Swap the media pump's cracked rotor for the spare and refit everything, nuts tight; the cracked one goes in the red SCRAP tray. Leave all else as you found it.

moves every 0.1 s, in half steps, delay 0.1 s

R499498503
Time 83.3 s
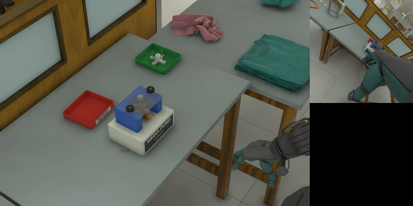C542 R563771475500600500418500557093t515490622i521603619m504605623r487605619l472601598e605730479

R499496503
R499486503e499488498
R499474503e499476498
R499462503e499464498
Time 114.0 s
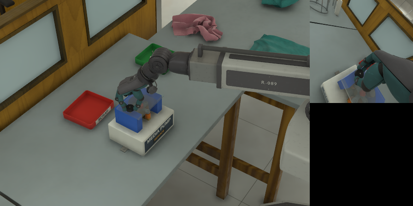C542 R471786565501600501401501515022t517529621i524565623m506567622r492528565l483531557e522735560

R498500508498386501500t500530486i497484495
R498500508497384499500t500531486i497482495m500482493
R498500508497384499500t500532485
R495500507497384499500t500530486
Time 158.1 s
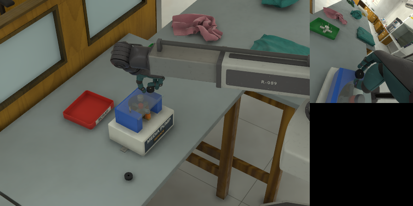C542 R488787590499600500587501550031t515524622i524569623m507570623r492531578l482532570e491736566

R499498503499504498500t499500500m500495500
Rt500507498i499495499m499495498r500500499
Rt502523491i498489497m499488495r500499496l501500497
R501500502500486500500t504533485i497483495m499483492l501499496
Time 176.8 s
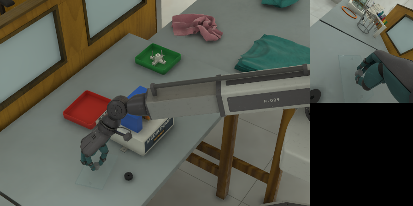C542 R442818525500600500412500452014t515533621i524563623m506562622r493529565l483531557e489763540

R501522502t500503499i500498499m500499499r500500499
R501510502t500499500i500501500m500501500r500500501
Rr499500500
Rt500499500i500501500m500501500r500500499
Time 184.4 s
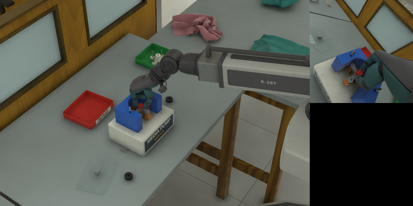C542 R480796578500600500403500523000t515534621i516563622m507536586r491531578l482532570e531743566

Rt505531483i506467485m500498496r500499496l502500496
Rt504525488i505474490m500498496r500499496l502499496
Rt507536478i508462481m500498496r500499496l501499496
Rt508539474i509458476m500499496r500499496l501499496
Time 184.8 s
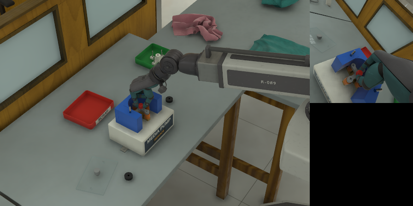C542 R480796578500600500403500523000t514536621i516561622m507534582r492530574l483531565e531743566

Rt508540473m500499496r500499496l501500496
Rt508543471i510454472m500499496r500499496
R501494502m500499496r500499496l500500498
R501492502
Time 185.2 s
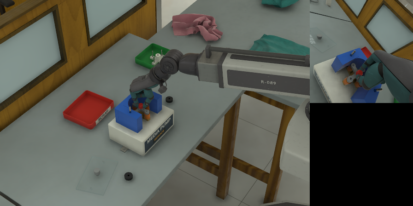C542 R480796578500600500403500523000t514536621i516561622m507532576r492528569l484530559e531743566

R499490503m500500497r500500496l500501499
R499488503
R499488503
Rm500501498r500500497l500500499
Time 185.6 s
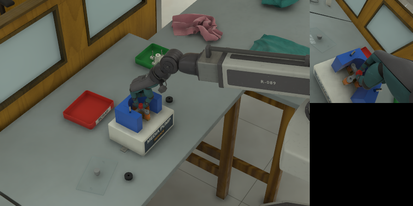C542 R480795578500600500403500523000t514536621i516561622m507531573r492528566l483531557e531743566

hold
hold
hold
Rt514542471m500500499r500501498
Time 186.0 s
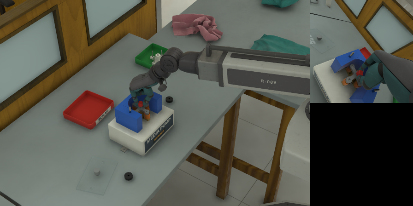C542 R480794578500600500403500523000t510537620i517561622m507532571r492528564l483531556e531742566

R502502503
hold
hold
Rt512539475i508457476m500500499
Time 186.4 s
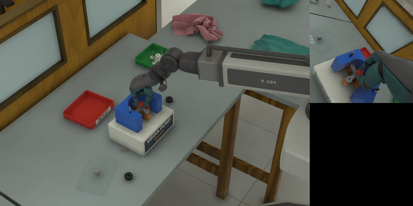C542 R480794578500600500403500523000t512537621i517561622m507532570r492529564l483531556e531742566

R499500503t511532482i506465483m500499498r500499497l501500498
R499498503t510525488i504473489m500499497
R499496503t507518493i502482494l501500497
R501492502t502510497i501491498r500500498l500500499
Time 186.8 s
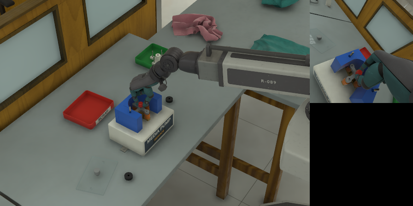C542 R480794578500600500403500523000t519535622i516561622m507532568r492528562l483530554e531742566

R501488502t499509497i501493498m501500500r499500500l500501501
R499484503t497508498i501493499m500501502r499501501l500501503
R499482503t498507498m500501503r499501502l501500505
R499488503i501494499m500501505r500501502l501500505
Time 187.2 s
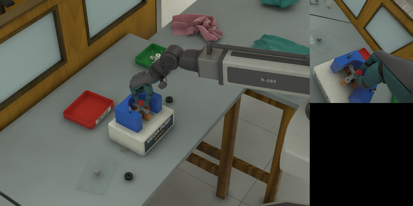C542 R480791578500600500403500523000t518534622i516561622m507532569r492528562l483531555e531740566

Rm500501505r500501502l501500505
Ri501495499m500501504r500501502l501500504
R500500500m500501503r500500502l501500504
R501498502t500509497i501494499m500500502
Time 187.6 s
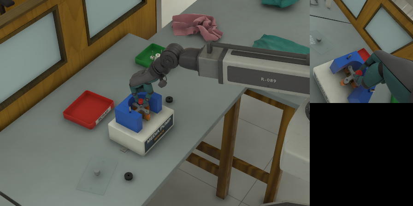C542 R480790578500600500403500523000t517534622i516561622m507533574r492530567l483531559e531738566

R499490503t500510496i501492498m500500501r499500499l500500501
R500478504m500500498r499500497
R498466513500498500500t500510497l501501499
R496462525500496500500t500509497i501491498m500499497r500500496
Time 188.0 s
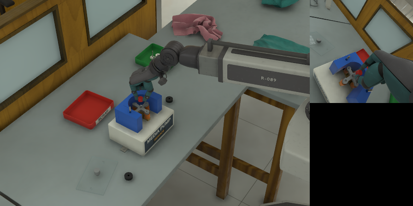C542 R480787578500600500403500522000t516535622i516562622m507533574r492529567l483531560e531736566

R495474542500494500500l501500499
R493486560500494500500
R492500581500492500500
R492514597500488500500t501510497i502490498m500500499
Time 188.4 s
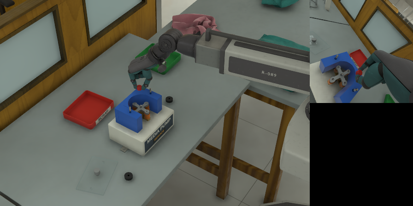C542 R479782589500600500402500518000t516535622i516562622m507532572r492529565l483531558e530732574

R500530607500486500500t501512496i502488497r500500498l501500500
R509542606500486500500t501514495i502486496m500500498
R520554597500486500500t501516494i502485496
R530566587500488500500t501518493i502483495
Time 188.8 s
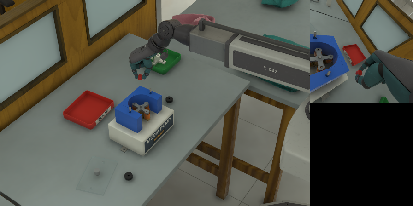C542 R480789612500600500400500507000t516535622i516561622m507532571r492529565l483531557e528736596

R537576576500488500500t502519492i503482494
R539584567502490499500
R532590555502492499500
R524592541500494500500
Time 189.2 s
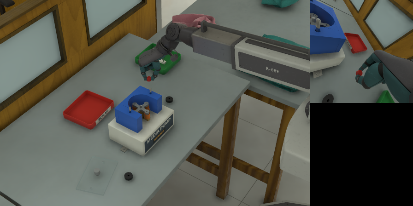C542 R488807628500600500400500499000t515535622i516561622m507532570r492529565l483531557e533751614

R516584523500496500500
R509570511
R503552505
R499536503t502514494i502486496
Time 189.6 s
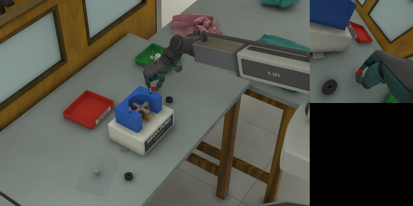C542 R491824632500600500400500496000t515535622i516561622m507532570r492529565l483531557e535766620

R500522500t501505498i501495499r500500499l500501500
R500510500t500499500i500501500r500500501l500500501
R500508500r500500501l500499500
Rt500498501r499500500l500499500
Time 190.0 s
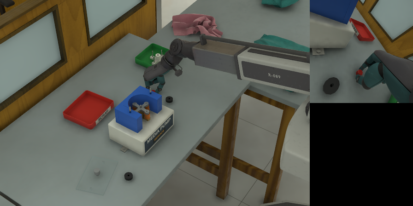C542 R491828633500600500400500496000t515535621i516564622m507532570r492529565l483531557e535771621

Ri500499500r500500499
Rt500495501i500501500
Rt500494501i500501500
Rt500496501i500498499
